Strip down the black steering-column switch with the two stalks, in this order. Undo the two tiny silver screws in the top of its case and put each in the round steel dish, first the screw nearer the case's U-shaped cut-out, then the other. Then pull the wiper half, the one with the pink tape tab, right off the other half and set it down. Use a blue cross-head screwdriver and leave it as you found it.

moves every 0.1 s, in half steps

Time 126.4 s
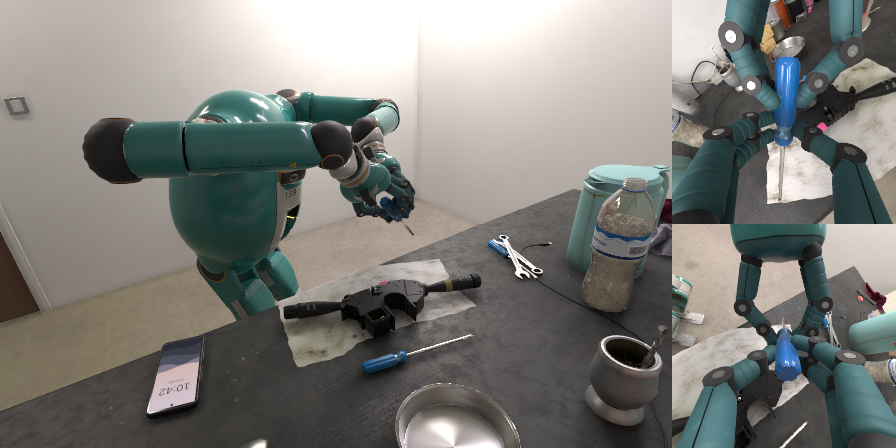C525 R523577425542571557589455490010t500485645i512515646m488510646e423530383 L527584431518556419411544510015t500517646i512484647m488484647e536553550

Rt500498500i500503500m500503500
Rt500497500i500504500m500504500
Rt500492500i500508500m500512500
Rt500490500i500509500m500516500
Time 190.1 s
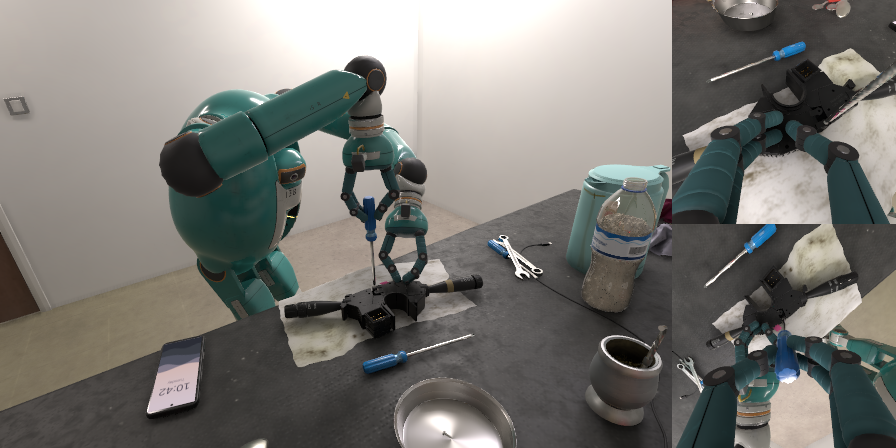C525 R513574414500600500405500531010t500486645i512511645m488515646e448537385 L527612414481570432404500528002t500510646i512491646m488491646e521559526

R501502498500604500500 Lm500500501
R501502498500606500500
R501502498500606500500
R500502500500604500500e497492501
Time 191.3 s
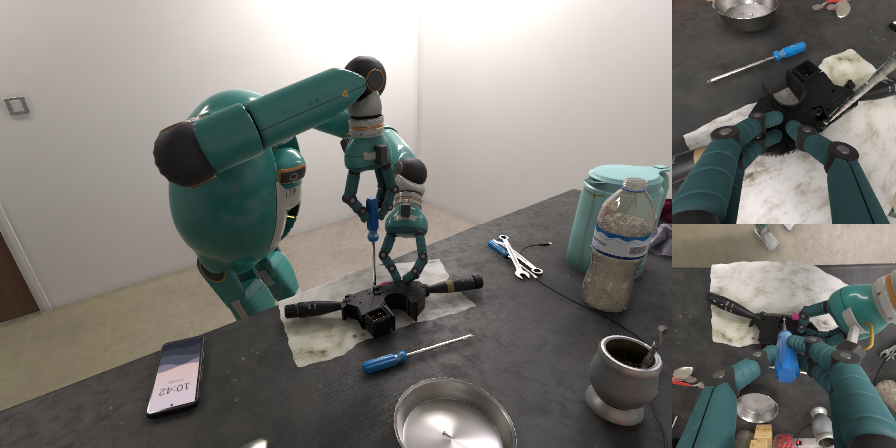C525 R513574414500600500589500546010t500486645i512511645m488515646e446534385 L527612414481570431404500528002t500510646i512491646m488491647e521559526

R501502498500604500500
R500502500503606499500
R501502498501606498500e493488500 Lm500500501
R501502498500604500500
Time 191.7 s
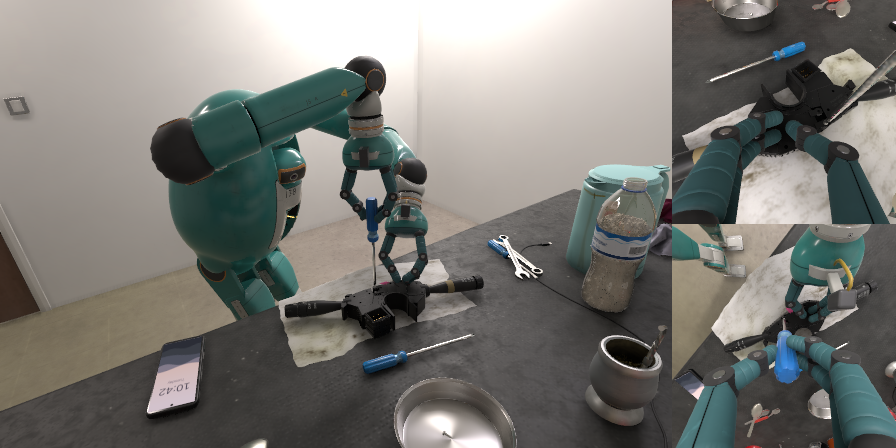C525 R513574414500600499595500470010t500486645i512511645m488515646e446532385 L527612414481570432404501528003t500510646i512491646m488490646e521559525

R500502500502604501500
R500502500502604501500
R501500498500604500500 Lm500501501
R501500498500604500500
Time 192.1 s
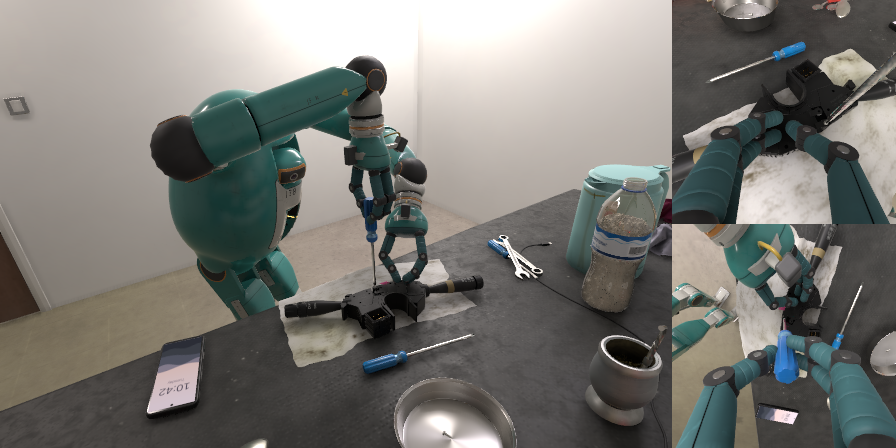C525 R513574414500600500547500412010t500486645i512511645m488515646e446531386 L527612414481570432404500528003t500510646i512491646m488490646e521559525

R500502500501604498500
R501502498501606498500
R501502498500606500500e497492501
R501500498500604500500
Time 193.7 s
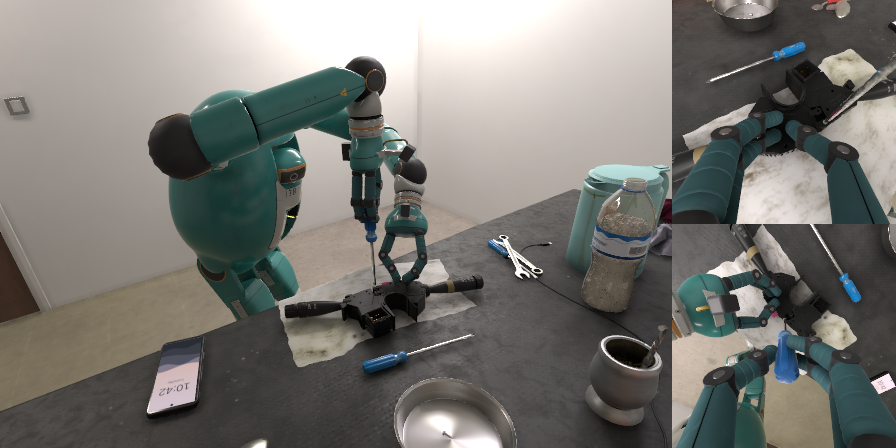C525 R513574414500600500466500406010t500486645i512511645m488514646e445531385 L527612414481570431404500528003t500510646i512491646m488490647e521559526

R500506500499406502500
R500508500500406500500 Lm500502499
R501508498500406500500
R499506497499406502500
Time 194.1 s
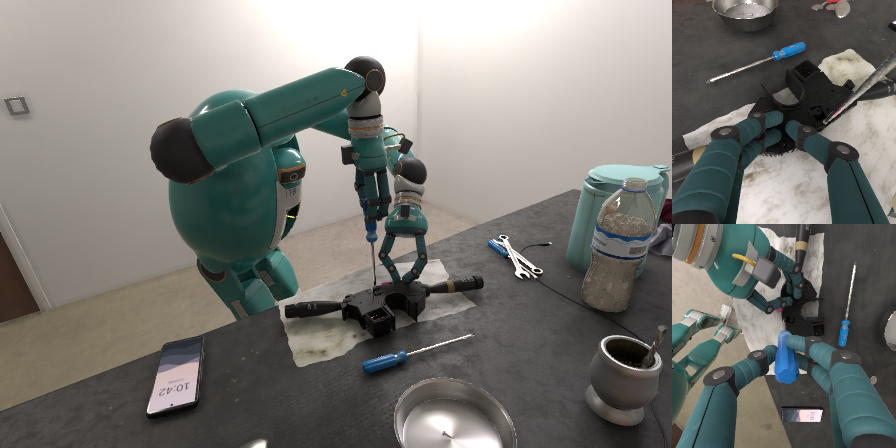C525 R513574414501600500541499409010t500486645i512511645m488514646e446532385 L527612414481570432404501528003t500510646i512491646m488490647e521559525

R501506498501406503500 Lm500503500
R500508500501406503500
R500508500500406500500 L499512502
R500506500500406500500
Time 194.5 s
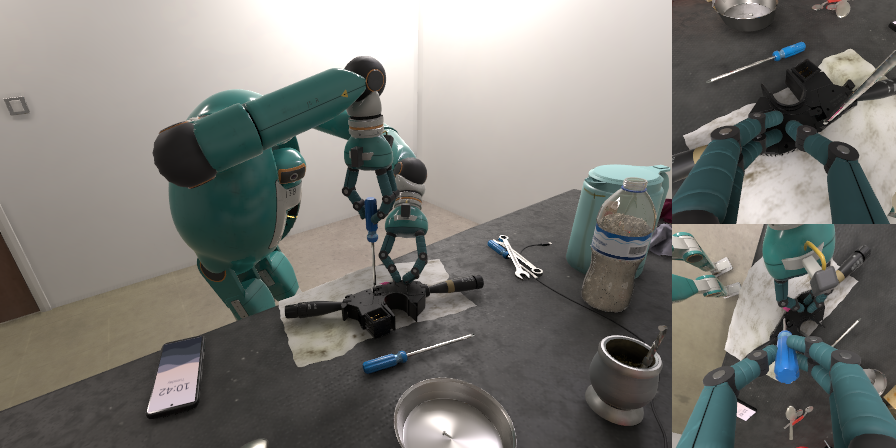C525 R513574414500600500589499455010t500486645i512511645m488514646e446534385 L527612414481570432404501528002t500510646i512491646m488491647e521559525

R501506498500406500500
R501508498499406502500
R500508500501406503500
R500508500501406503500
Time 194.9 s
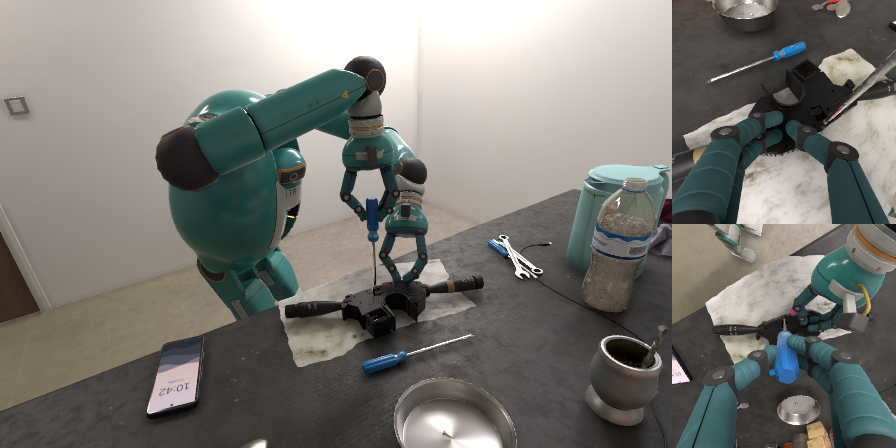C525 R513574414500600500598500521010t500486645i512511645m488514646e447535385 L527612414481570432404501528002t500510646i512491646m488491647e521559525

R501506498500406500500
R501506498500406500500
R498508499501406503500
R498508499499406502500 Lm500501500
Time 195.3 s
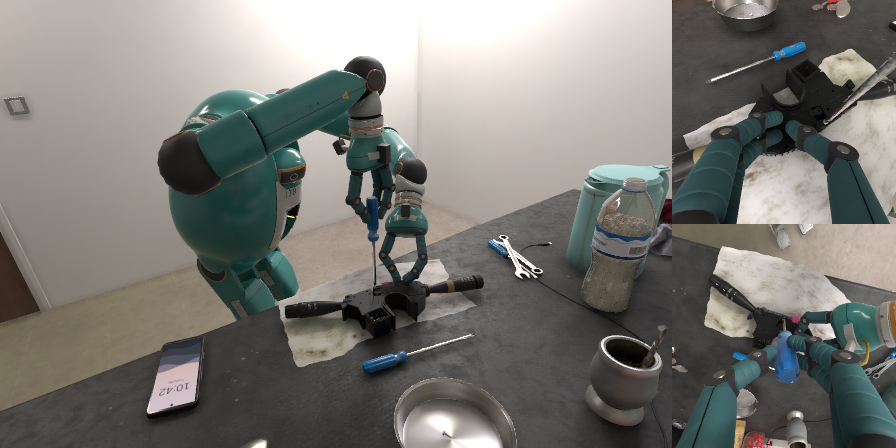C525 R513574414500600500563500578010t500486645i512511646m488514646e447537385 L527612414481570432404500528002t500510646i512491646m488491647e521559525

R500506500500406500500
R501508498499406502500
R501508498499406502500
R500508500501406503500
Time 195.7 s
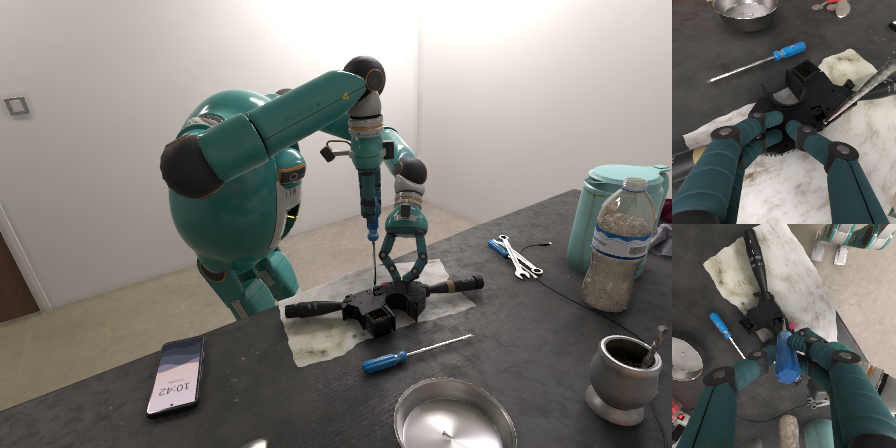C525 R513574414501600500500500600010t500486645i512511646m488514646e448538385 L527612414481570432404500528002t500510646i512491646m488491647e521559525

R500506500501406503500
R501506498499406502500
R501508498500406500500
R500508500502406501500
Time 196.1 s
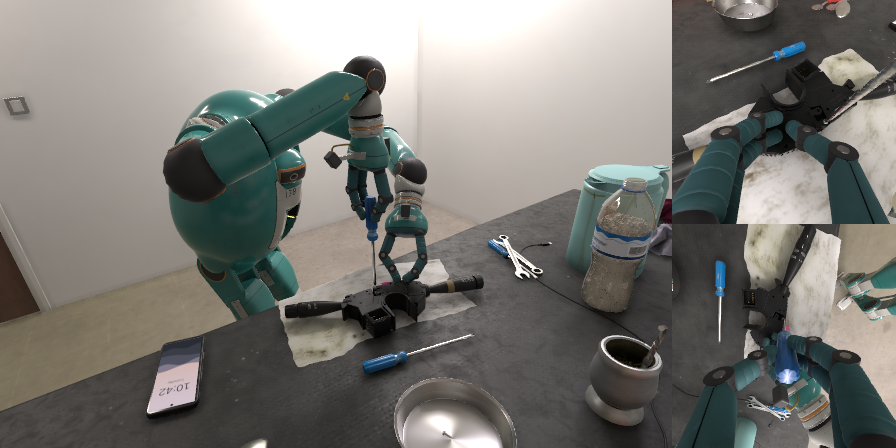C525 R513573414501600500444501583010t500486645i512511646m488514646e448540385 L527612414480570432404500528002t500510646i512491646m488491646e521559525

R500508500501404503500 Lm500500499
R501508498499406502500 Lm500500499
R501508498500406500500 Lm500500501
R498508499500406500500 L499512502m500500501
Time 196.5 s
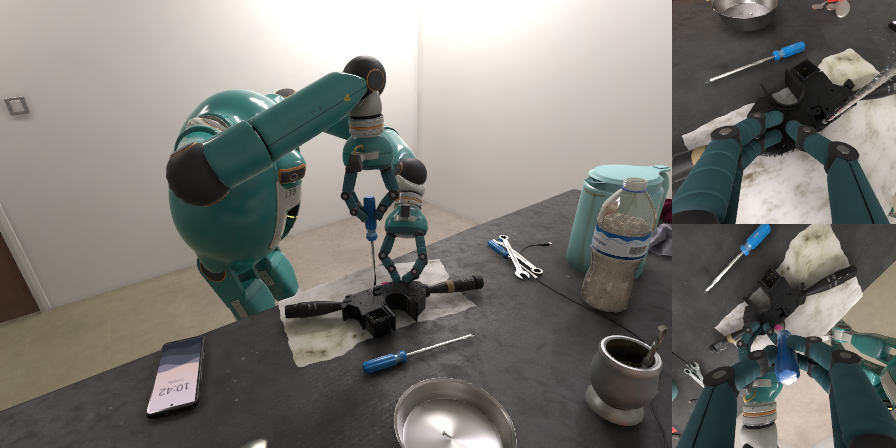C525 R513573414501600500402501520010t500486645i512511646m488514646e449541385 L527612414480570432404500528002t500510646i512491646m488491646e521559525

R498508499499406502500
R501508498499412502500 L499514502
R503506499501444503500
Lm500500501
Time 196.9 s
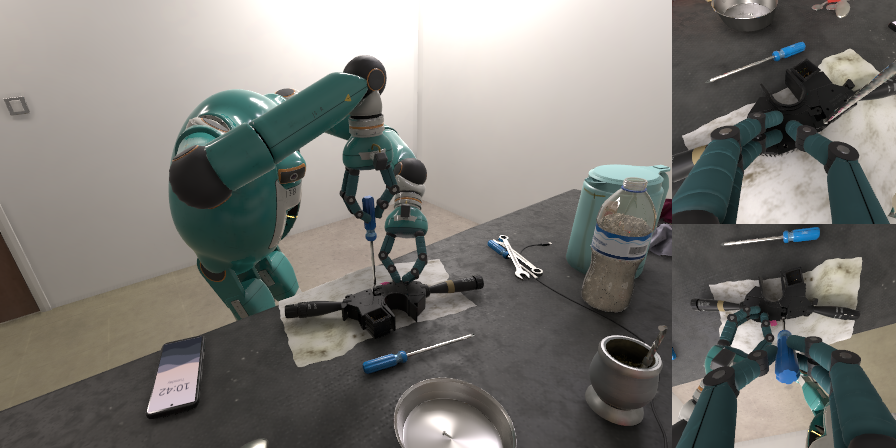C525 R513573414500600500404500473010t500486645i512511646m488514646e450542385 L527612414480570431404500528002t500510646i512491646m488491646e521559525

R501508498500494500500
hold
Lm500499502
hold
R501506498
R501502498e496490500
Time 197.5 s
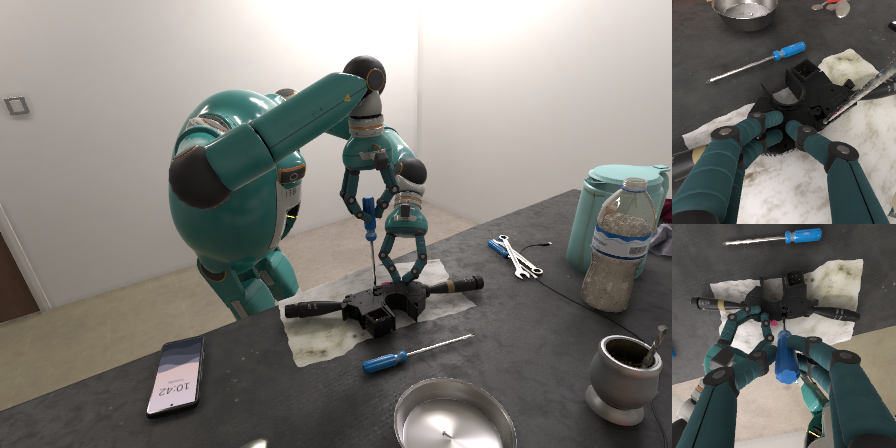C525 R513573414500600500404500471010t500486645i512511646m488514646e450543385 L527612414480570431404500528002t500510646i512491646m488492646e521559525

R501502498502526501500e487466499
R501502498500568500500e482460498 Lm500498502
R498502499500594500500 L496512502m500497502
R501502498500602500500
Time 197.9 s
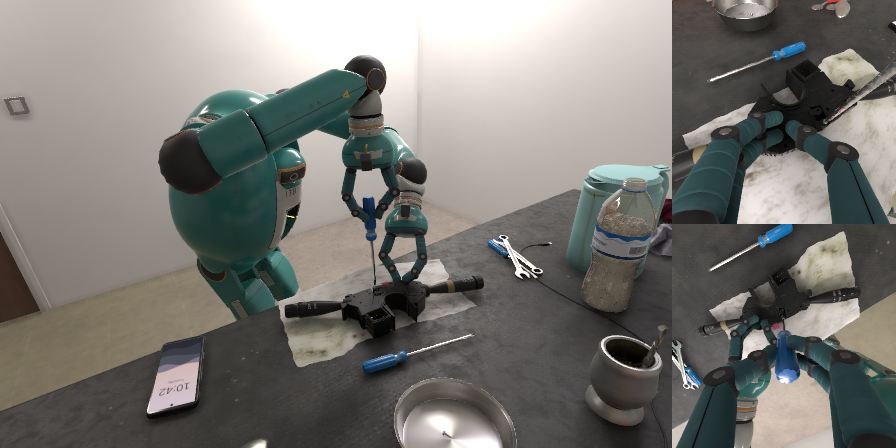C525 R513573414500600500401500513010t500486645i512511645m488515646e447536385 L527612414480570432404500528002t500510646i512491646m488492647e521559526

R501502498500604500500 Lm500497501
R501502498501604498500
R501502498501604498500
R501502498502604501500e497490501 Lm500497502
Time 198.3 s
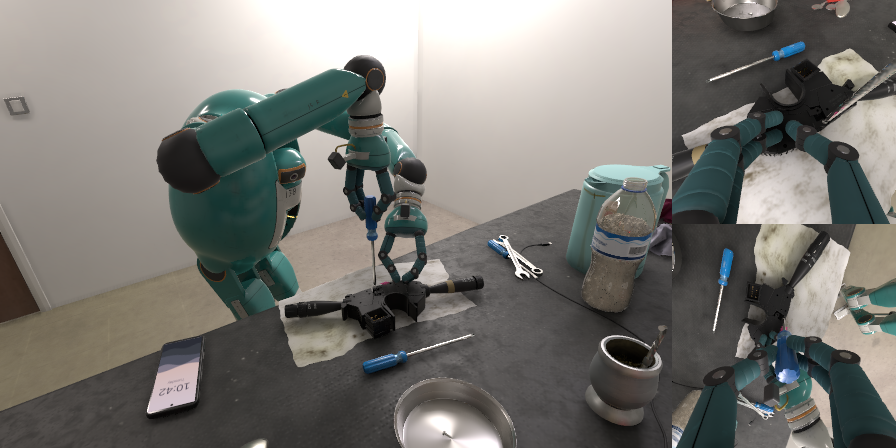C525 R513573414500600500431501572010t500486645i512511645m488515646e447536385 L527612414480570432404500528002t500510646i512491646m488491646e521559526

R501502498502606501500
R501502498500606500500 L499514502
R501502498500604500500
R501502498500604500500 Lm500497502
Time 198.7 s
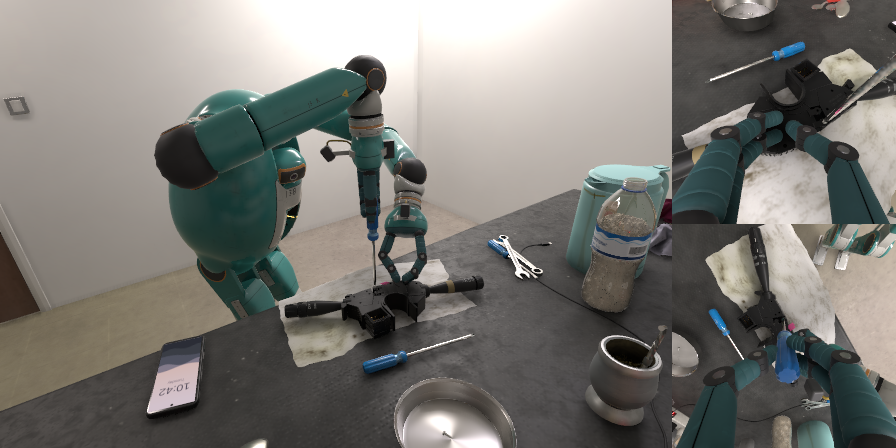C525 R513573414500600500512500599010t500486645i512511645m488515646e447534385 L527612414480570432404500528002t500510646i512491646m488491646e521559526

R501502498500604500500 Lm500496502
R500502500500604500500e497490501
R500502500500604500500
R501502498501604498500
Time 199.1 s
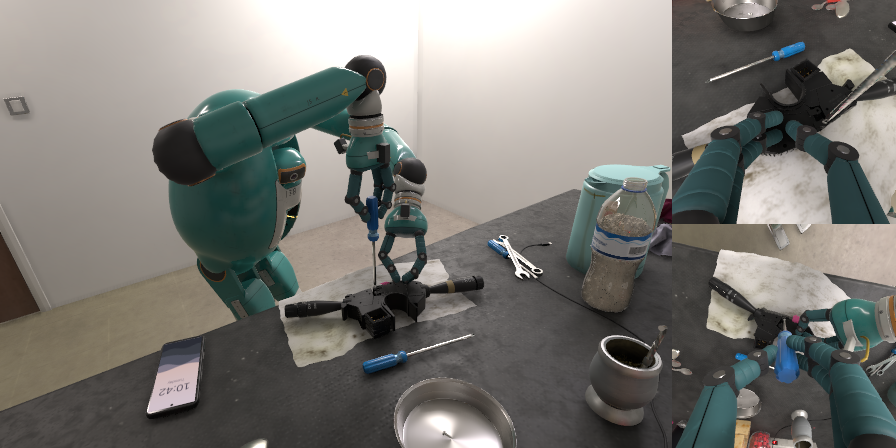C525 R513573414500600499572500569010t500486645i512511645m488515646e446533385 L527612414480570432404500528002t500510646i512491646m488491647e521559526

R501502498503604499500
R501502498502604501500 Lm500496502
R501502498500606500500
R501502498500606500500e497490501 L499512502
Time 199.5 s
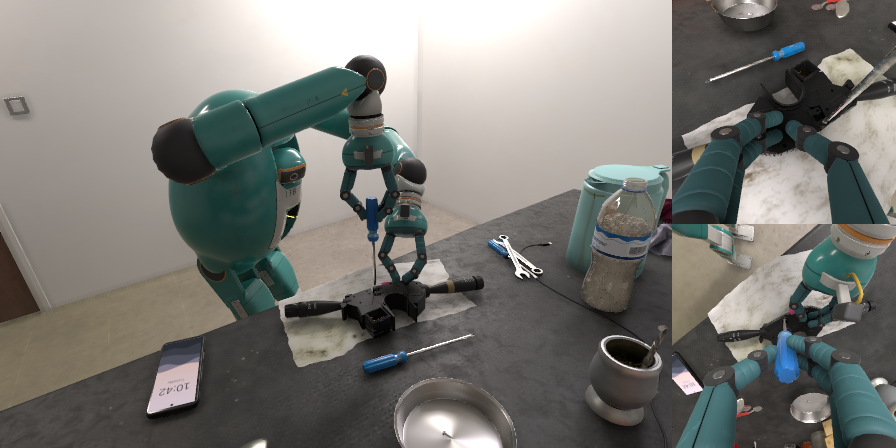C525 R513573414500600500600500499010t500486645i512511645m488515646e446532385 L527612414480570432404500528002t500510646i512491646m488491646e521559526

R498502499502604501500 Lm500495502
R500502500502604501500
R501502498500604500500
R503502499500604500500
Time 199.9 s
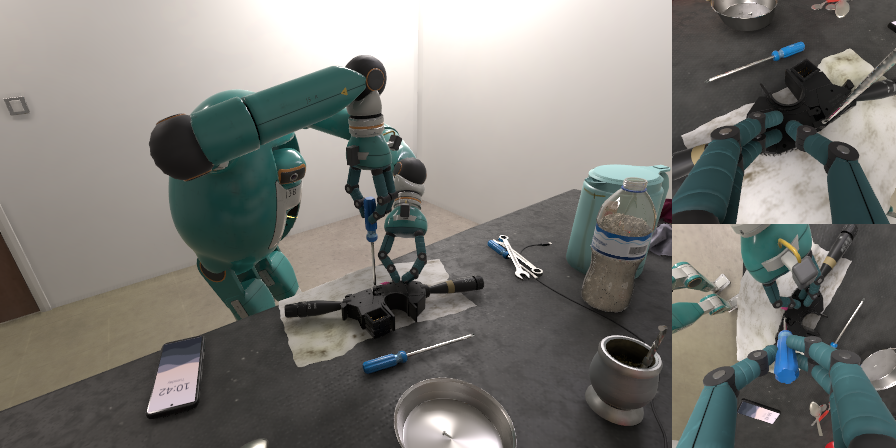C525 R513573414500600500563500422010t500486645i512511645m488515646e446531386 L527612414480570432404500528002t500510646i512491646m488491646e521559526

R501502498501604498500
R501502498501604498500
R501502498500604500500e499492502
R502502501502606501500
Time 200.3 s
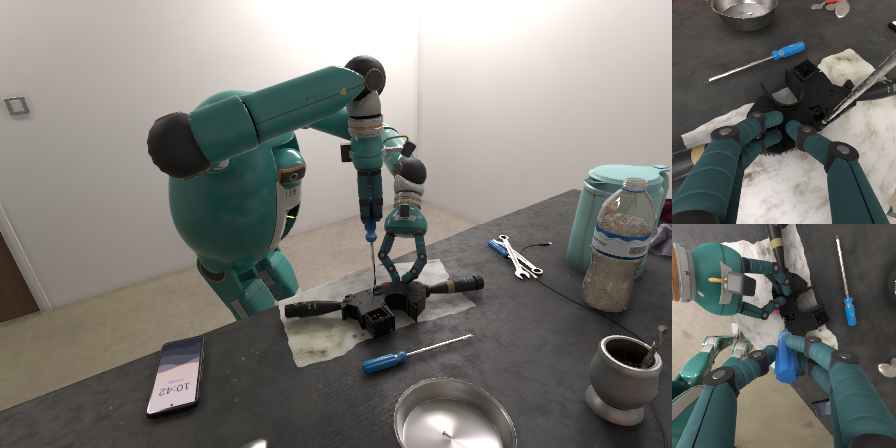C525 R513573414500600500500500400010t500486645i512511645m488515646e445530386 L527612414480570432404500528002t500510646i512491646m488491646e521559526

R502500501500606500500
R501502498500604500500
R501504498500576500500
R501506498500536500500 L500514500
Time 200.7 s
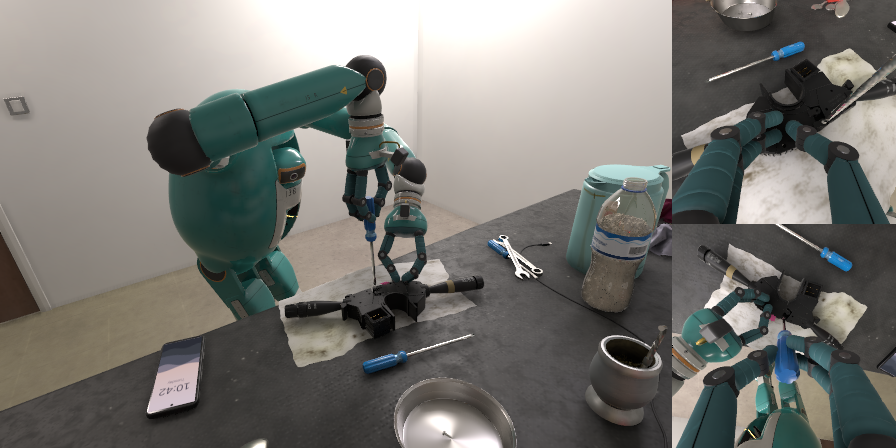C525 R513573414500600500428500430009t500486645i512511645m488515646e445529386 L527612414480570432404500528002t500510646i512491646m488491646e521558526

R501508498
hold
hold
R501508498502492501500
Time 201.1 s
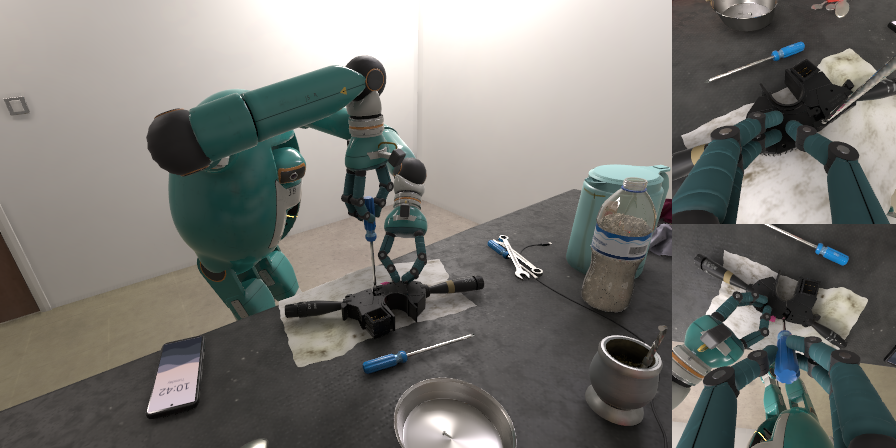C525 R513574414500600499425500434009t500486645i512510645m488515646e445529386 L527612414480570432404500528002t500510646i512491646m488491646e521559525

R501506498502458501500
R501506498500426500500
R501508498500410500500
R501508498500408500500 L500512500
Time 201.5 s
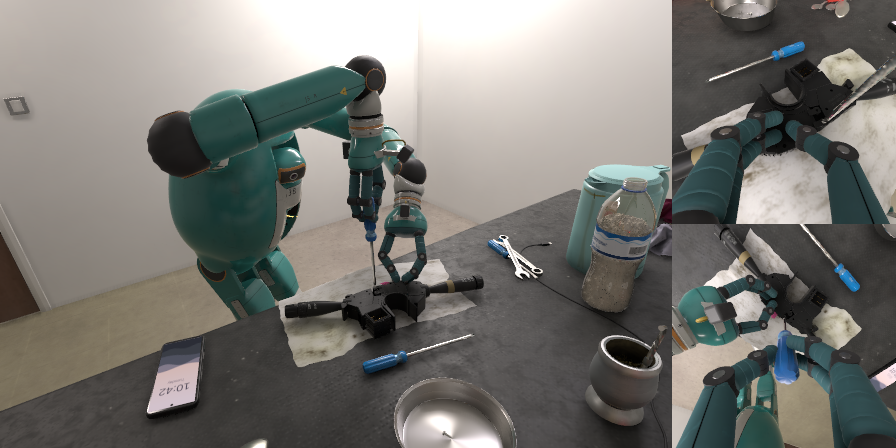C525 R513573414500600500454500411009t500486645i512511645m488515646e445530386 L527612414480570432404500528002t500510646i512491646m488491646e521559525

R501508498499406502500
R499508497499406502500 Lm500495503
R501508498500406500500
R501508498500406500500 L500512500
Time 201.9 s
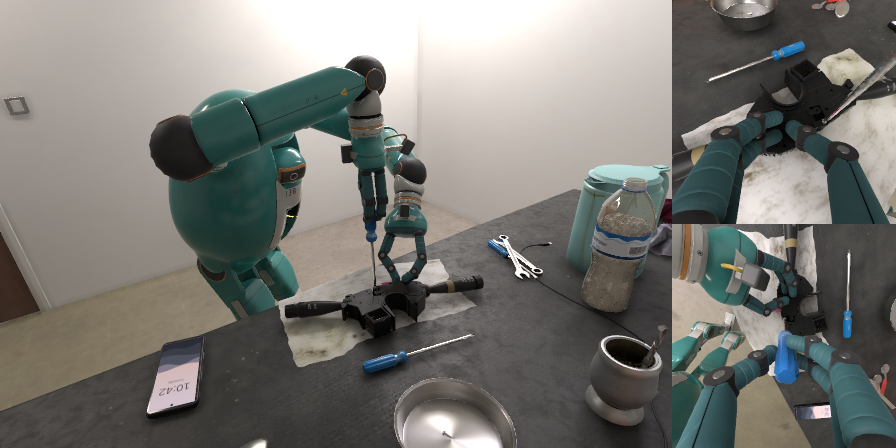C525 R513573414501600500527500404009t500486645i512511645m488514646e446532385 L527612414480570432404500528002t500510646i512491646m488491646e521559525

R501508498501406503500
R501506498501406503500
R501508498500406500500
R498508499500406500500
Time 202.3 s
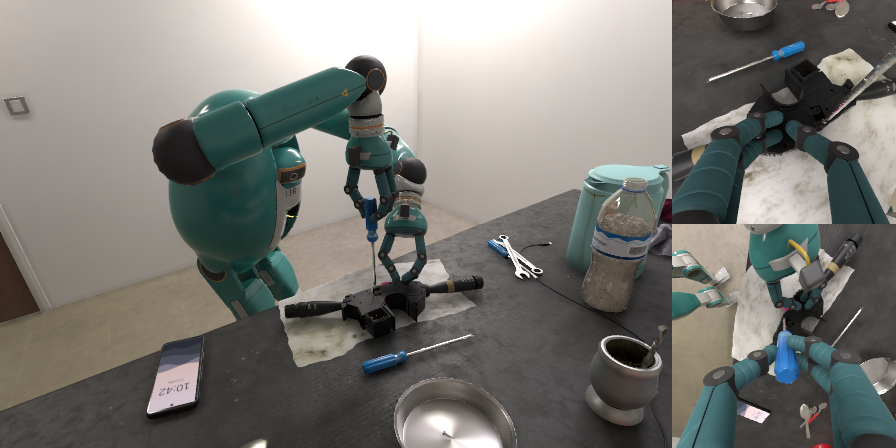C525 R513573414500600500582500442009t500486645i512511645m488514646e446533385 L527612414480570432404500528002t500510646i512491646m488491646e521559525

R498508499499406502500
R501508498499406502500
R501506498502406501500 Lm500494503
R501508498501406503500 L500512500
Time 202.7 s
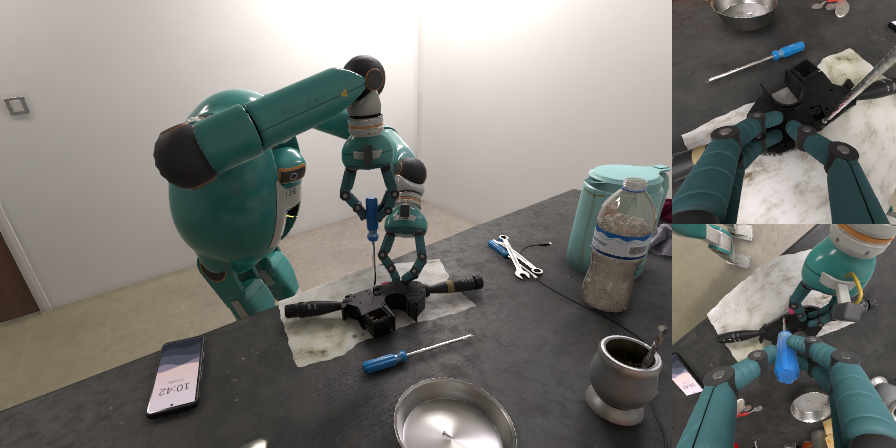C525 R513573414501600500600499506010t500486645i512511645m488515646e446534385 L527612414480570432404500528002t500510646i512491646m488491646e521559525

R501508498499406502500
R501508498499406502500
R501508498501406503500
R501506498502406501500
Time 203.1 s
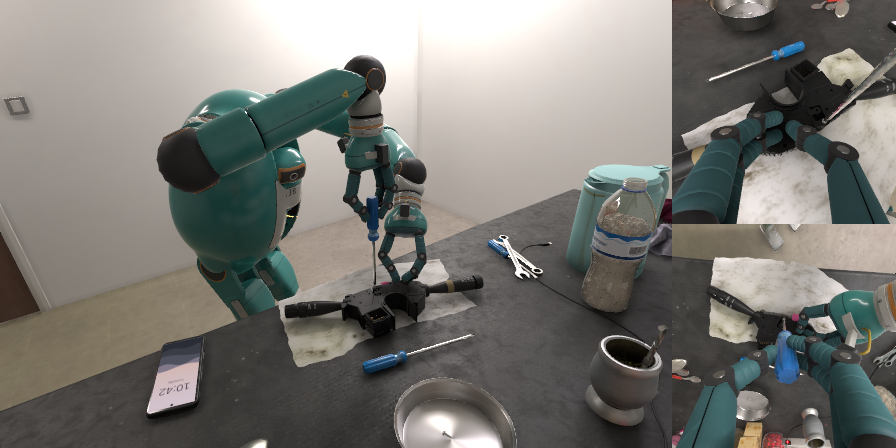C525 R513573414500600500573500568010t500486645i512511645m488515646e447536385 L527612414480570432404500528002t500510646i512491646m488491647e521558525

R499508497502406501500
R499508497499406502500 Lm500493503
R501508498499406502500
R501508498499406502500
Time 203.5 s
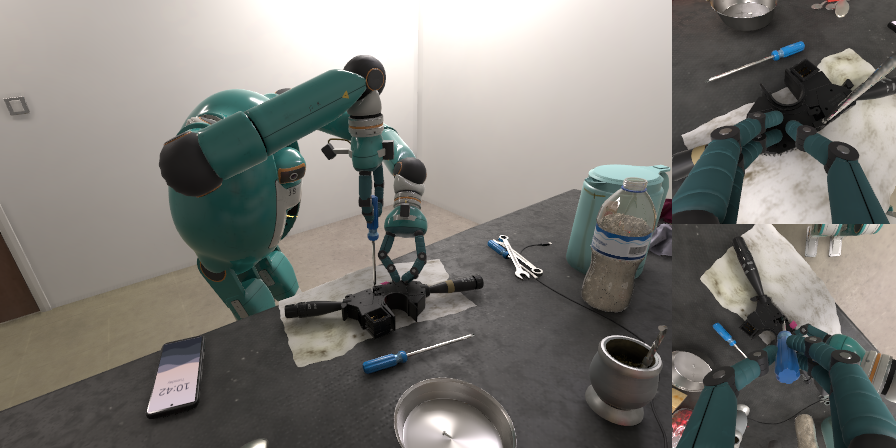C525 R513573414500600500514500599009t500486645i512511645m488515646e448538385 L527612414480570432404500528002t500510646i512491646m488491647e521558525

R501508498500406500500
R501508498502406501500
R501508498501406503500
R501508498499406502500
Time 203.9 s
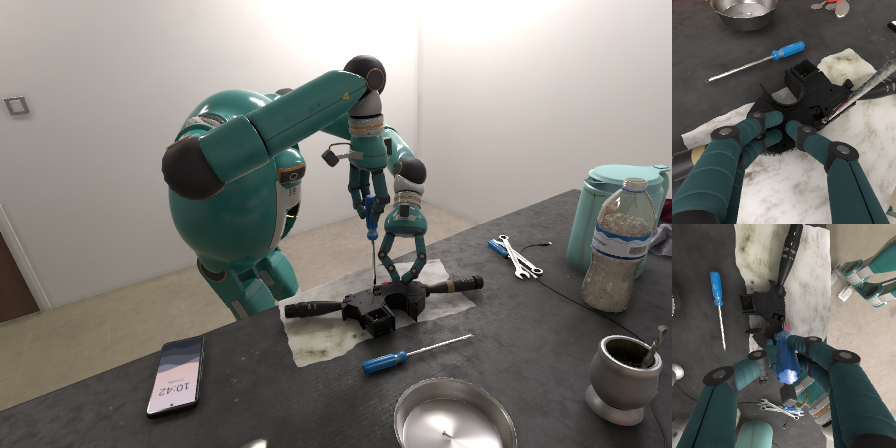C525 R513573414500600500449500586009t500486645i512511645m488515646e448539385 L527612414480570432404500528002t500510646i512491646m488491647e521558525

R499508497499406502500
R498508499499406502500
R501508498500408500500
R501506498502408501500 Lm500493502
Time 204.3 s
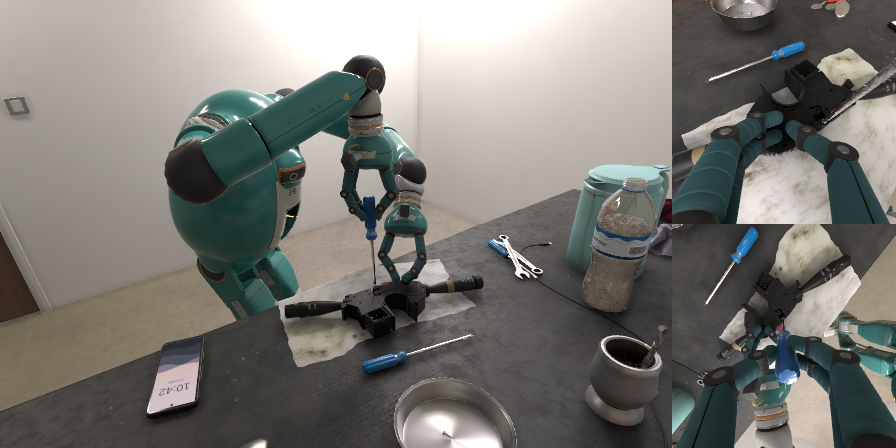C525 R513573414500600500409501542009t500486645i512511645m488515646e449541385 L527612414480570432404500528002t500510646i512491646m488491647e521558525

R501508498501406503500
R501508498499406502500
R501508498500430500500 Lm500493503
R501508498500466500500
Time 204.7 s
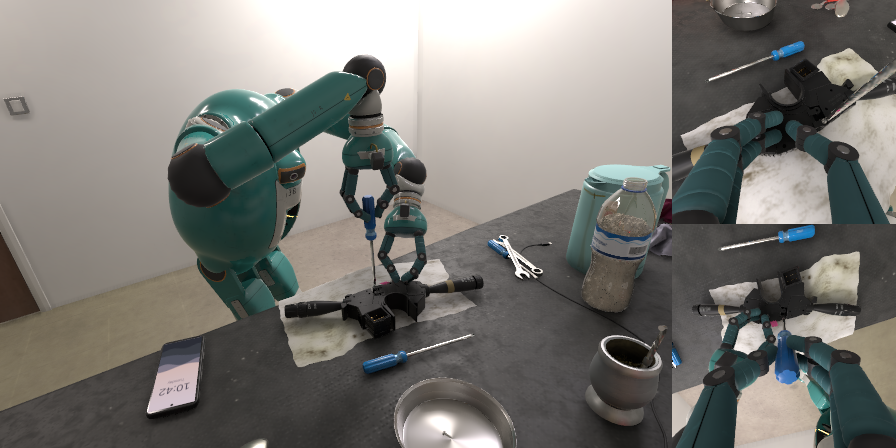C525 R513573414500600500402500479009t500486645i512511645m488515646e449542385 L527612414480570432404500528002t500510646i512491646m488491646e521559525

hold
hold
R501504498 L502514501
R501502498502504501500e496484500
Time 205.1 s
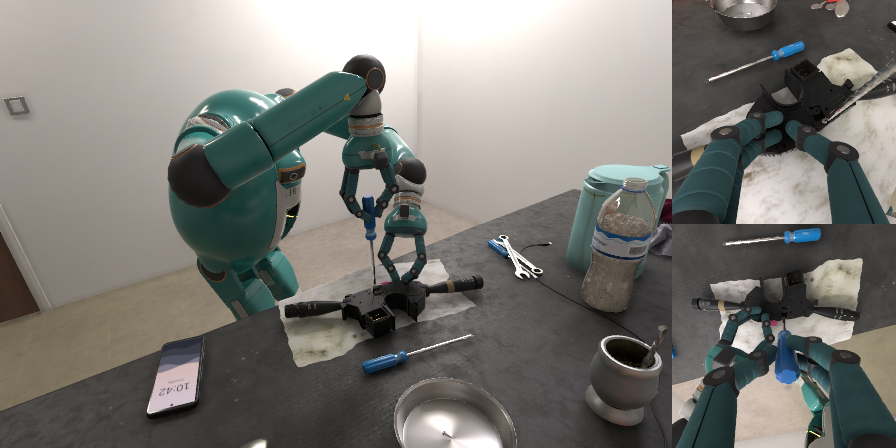C525 R513573414500600500404500472010t500486645i512511645m488515646e449542385 L527612414480570432404500528002t500510646i512491646m488491646e521559525

R501502498502540501500e487462499
R500502496500580500500
R499502497500600500500e493482500 L500512500
R501502498500604500500 Lm500493504
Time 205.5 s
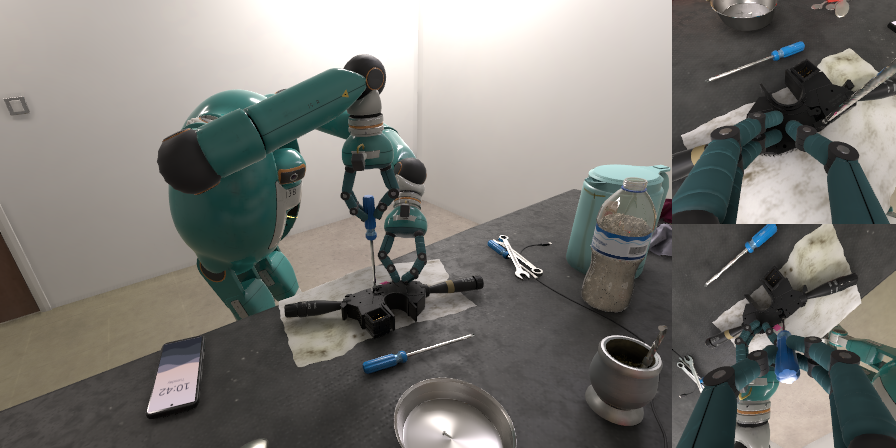C525 R513573414500600500405500530009t500486645i512511645m488515646e447536385 L527612414480570432404500528002t500510646i512491646m488491646e521559526

R501502498500604500500
R501502498500604500500
R501502498500604500500
R501502498500604500500e497490501
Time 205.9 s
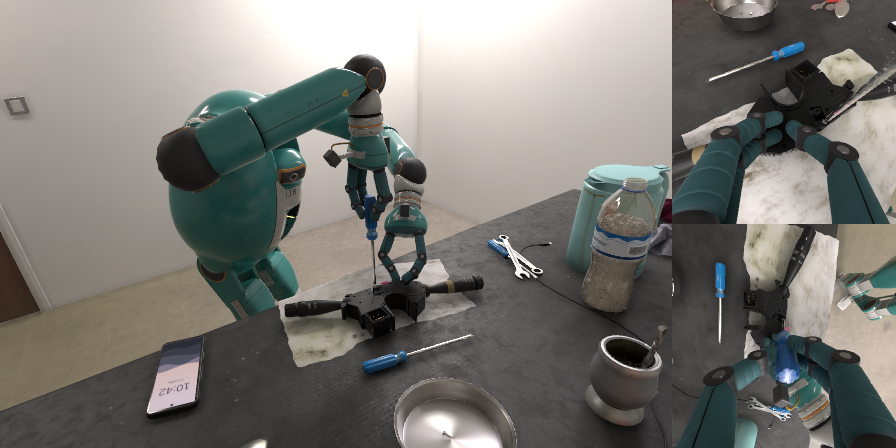C525 R513573414500600500445500583009t500486645i512511645m488515646e447535385 L527612414480570432404500528002t500510646i512491646m488491647e521559526

R501502498501604498500
R501502498501604498500
R501502498502606501500
R503502499502604501500
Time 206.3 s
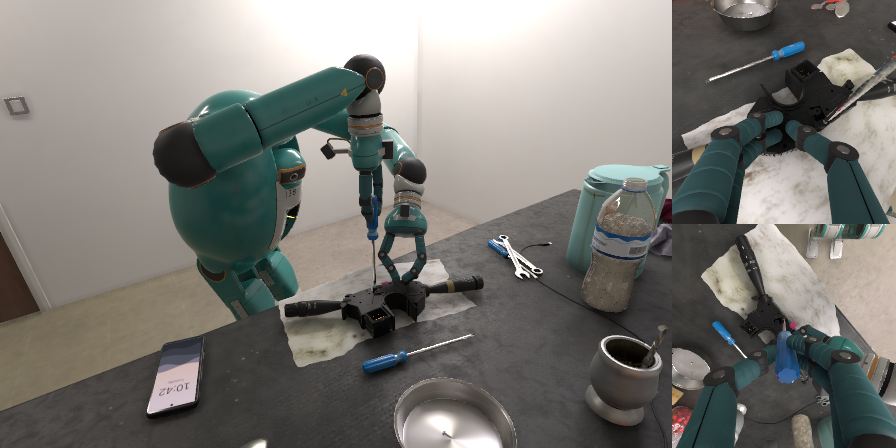C525 R513573414500600500520500598009t500486645i512511645m488515646e446534385 L527612414480570432404500528002t500510646i512491646m488491647e521559526

R503502499500604500500
R501502498500604500500e499490502 Lm500492503
R499502497500604500500
R501502498500604500500
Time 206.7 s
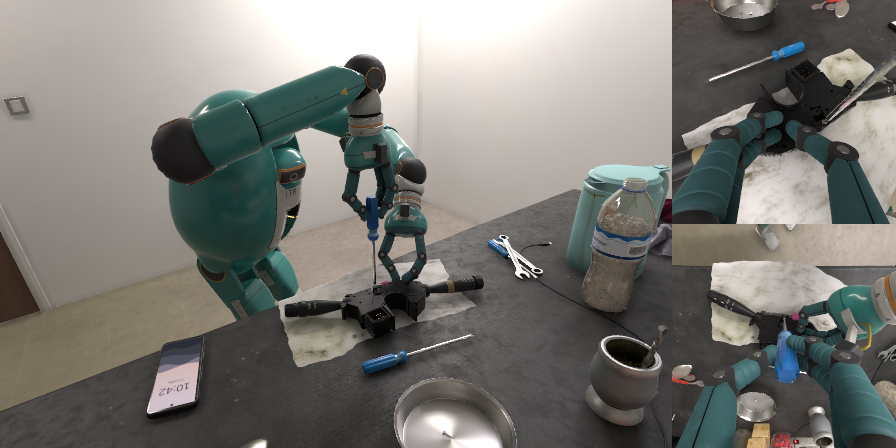C525 R513573414500600499588500548009t500486645i512511645m488515646e446532385 L527612414480570432404500528003t500510646i512491646m488490647e521558526

R501502498502604501500 Lm500493502
R501502498503606499500
R499502497500606500500
R499502497500604500500e499490502
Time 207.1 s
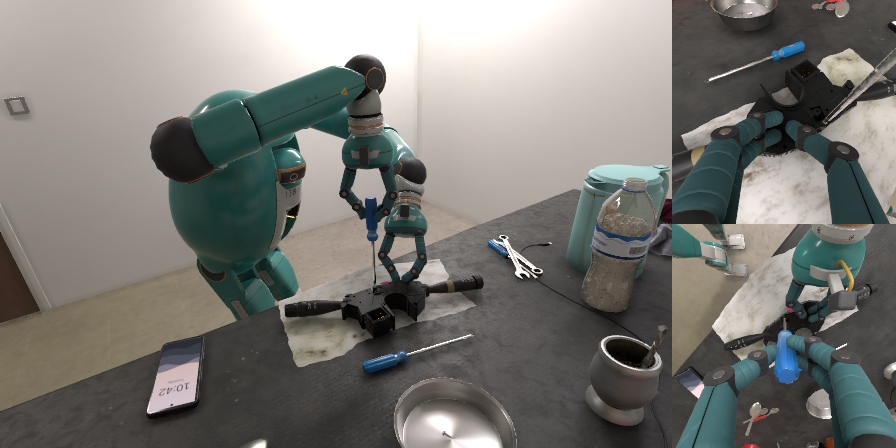C525 R513573414500600500596500472009t500486645i512511645m488515646e446532385 L527612414480570432404500528003t500510646i512491646m488490646e521559526

R503502499500604500500
R501502498500604500500
R501502498503604499500 Lm500494503
R501502498503604499500
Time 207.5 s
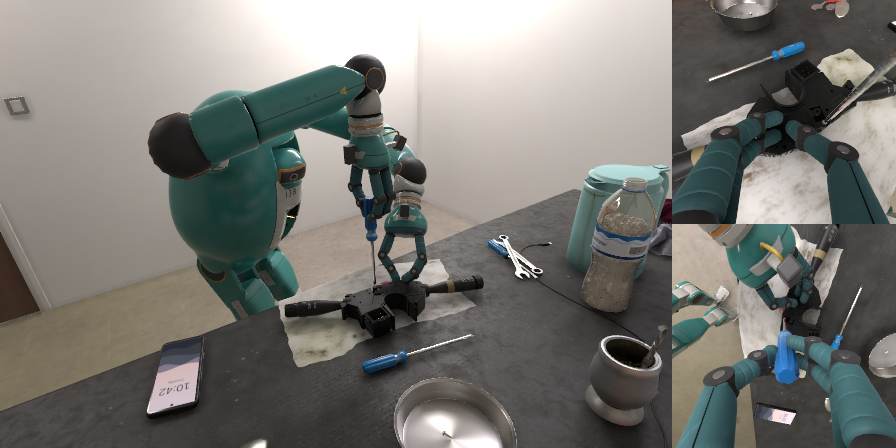C525 R513573414500600500549500413009t500486645i512511645m488515646e445530386 L527612414480570432404500528003t500510646i512491646m488490646e521559526

R501502498500606500500e499490502
R503502499500604500500
R500502500500604500500 Lm500494503
R501502498500604500500
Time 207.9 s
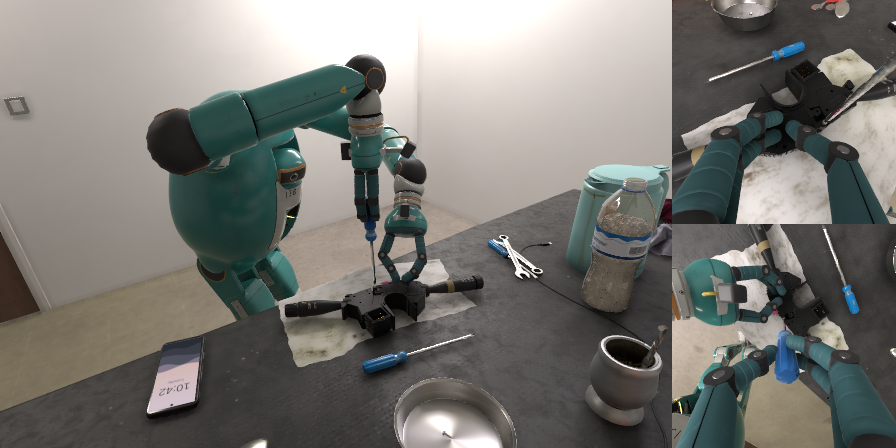C525 R513573414500600500473500404009t500486645i512510645m488515646e445529386 L527612414480570432404500528003t500510646i512491646m488490646e521559526

R501502498500604500500
R501502498503598499500
R501506498501562498500
R501508498500524500500 Lm500494503
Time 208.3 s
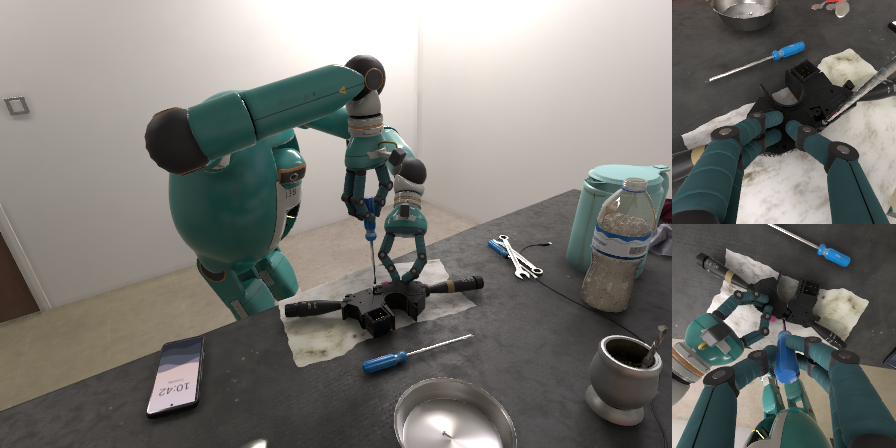C525 R513573414501600500426500433009t500486645i512510645m488515646e445529386 L527612414480570432404500528003t500510646i512491646m488490647e521559526

Lm500495503
R501508498
hold
hold
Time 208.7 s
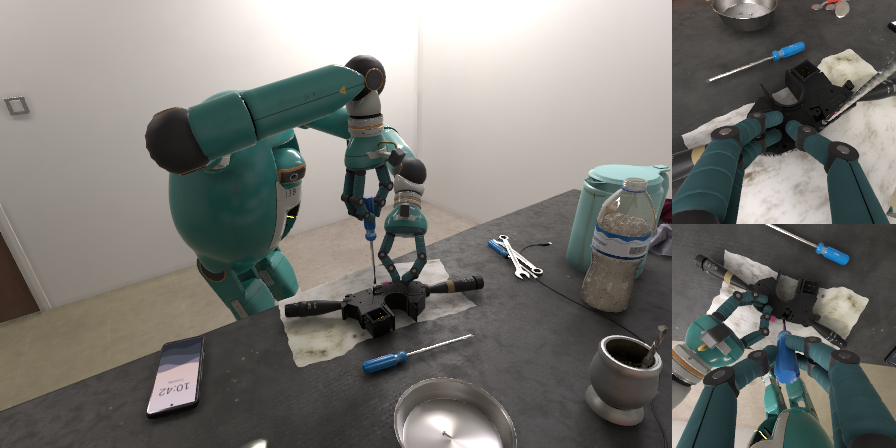C525 R513573414500600500425500434009t500486645i512510645m488515646e445529386 L527612414480570432404500528003t500510646i512491646m488490647e521559526

hold
R501508498500490500500 Lm500495502
R501506498500458500500
R501506498499426502500 L500512500
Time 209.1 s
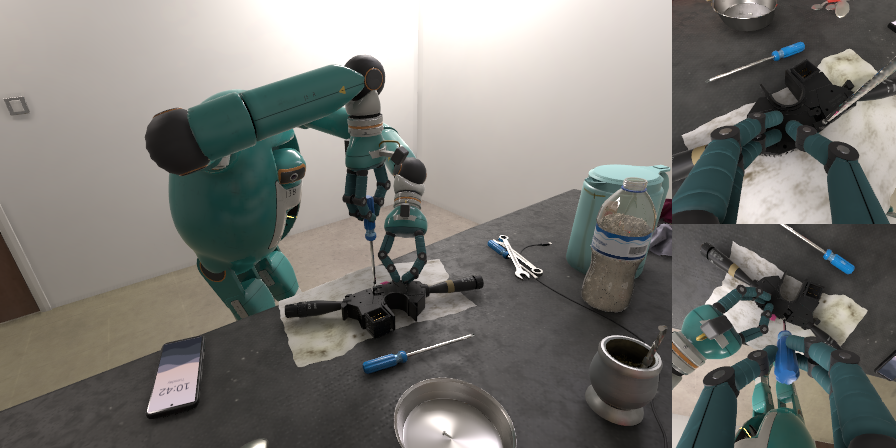C525 R513573414500600500440500420009t500486645i512510645m488515646e445529386 L527612414480570432404500528003t500510646i512491646m488490647e521559526

R501508498499410502500 Lm500495502
R501508498500408500500
R501506498500406500500
R501506498499406502500
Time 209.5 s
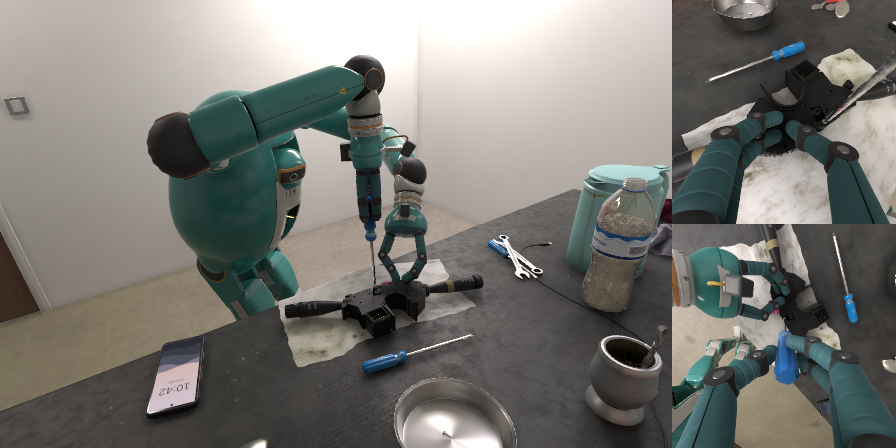C525 R513573414500600500503500400009t500486645i512510645m488515646e445530385 L527612414480570432404500528002t500510646i512491646m488491647e521559526

R501508498499406502500
R501508498502406501500
R501506498502406501500
R501506498499406502500
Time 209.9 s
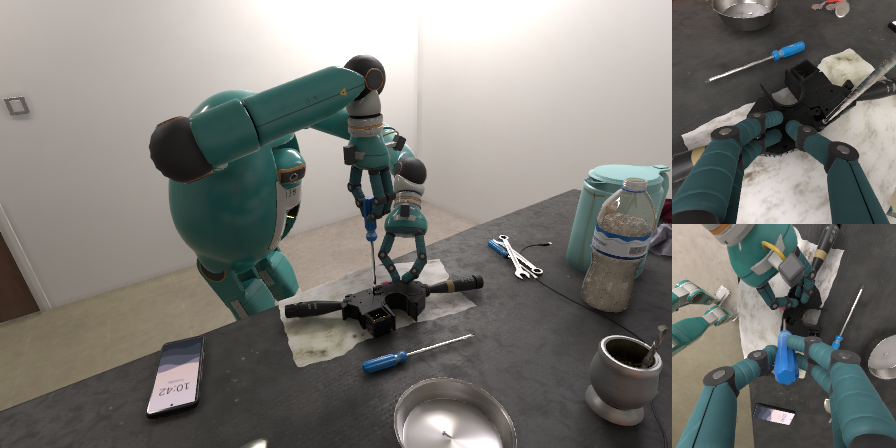C525 R513573414500600500565500424009t500486645i512510645m488515646e446532385 L527612414480570432404500528003t500510646i512491646m488490647e521559526

R503508499499406502500
R501508498500406500500
R501506498500406500500
R501508498499406502500 Lm500496502
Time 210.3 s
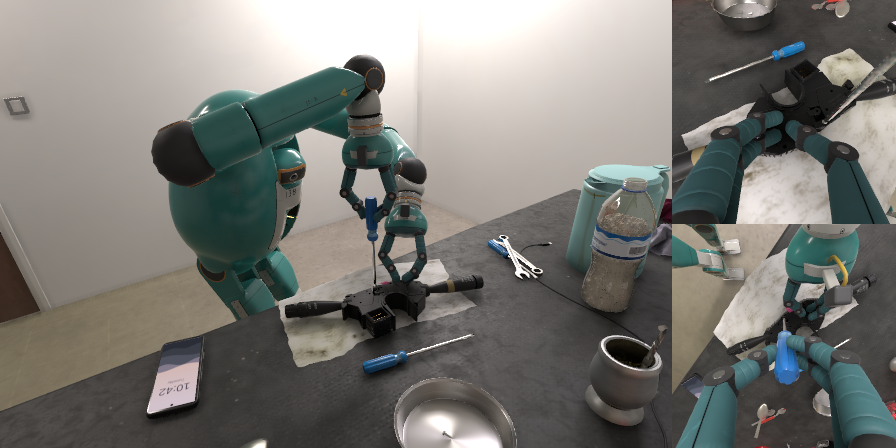C525 R513573414501600500596499474009t500486645i512510645m488514646e446533385 L527612414480570432404500528003t500510646i512491646m488490647e521559526

R501508498501406503500
R501508498501406503500
R500508500500406500500
R500506500500406500500
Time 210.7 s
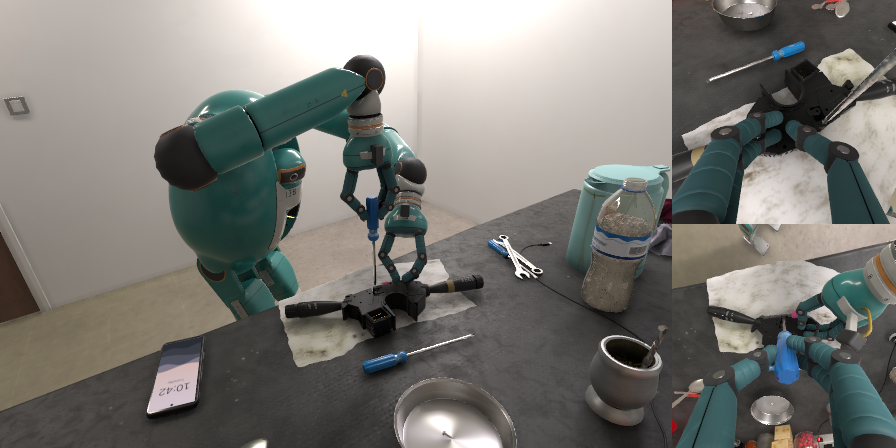C525 R513573414501600500588499547009t500486645i512510645m488514646e447535385 L527612414480570432404500528003t500510646i512491646m488490647e521559526

R501508498499406502500
R501508498499406502500
R501508498501406503500
R501508498501406503500 Lm500496502
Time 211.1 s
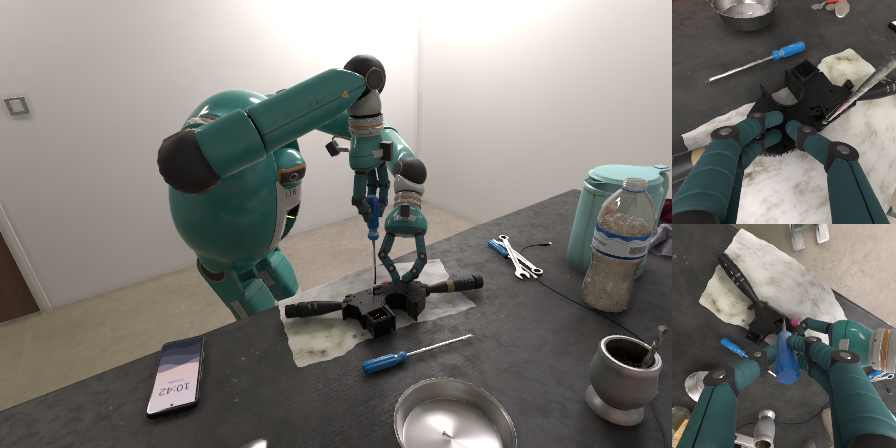C525 R513573414500600500539500592009t500486645i512510645m488515646e447536385 L527612414480570432404500528003t500510646i512491646m488490647e521559526

R501506498499404502500
R501508498499406502500
R501508498499406502500
R501506498500406500500
